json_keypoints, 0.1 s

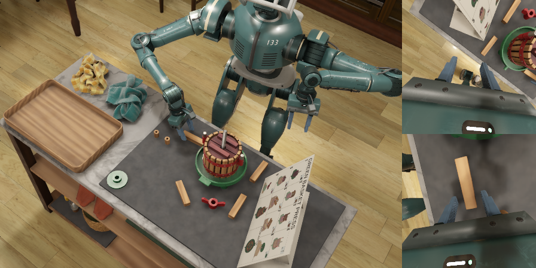R 421 -147 42, 2 35 -94, 100 -8 0, 51. L 352 273 255, 31 9 -95, 25 -97 -1, 51. Base. Camera 1473 369 1594, -55 -24 -80, -44 90 4
{"right": {"points": [418.3, -188.4, 155.0, 385.6, -144.0, 42.6, 456.7, -149.6, 42.3]}, "left": {"points": [314.4, 262.4, 369.0, 360.4, 238.1, 255.1, 342.7, 307.1, 255.6]}, "base": [0.0, 0.0, 0.000]}

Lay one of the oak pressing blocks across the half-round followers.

{"right": {"points": [419.1, -185.3, 143.2, 386.6, -140.9, 30.8, 457.7, -146.6, 30.6]}, "left": {"points": [314.4, 262.2, 368.9, 360.3, 237.9, 255.1, 342.6, 306.9, 255.5]}}
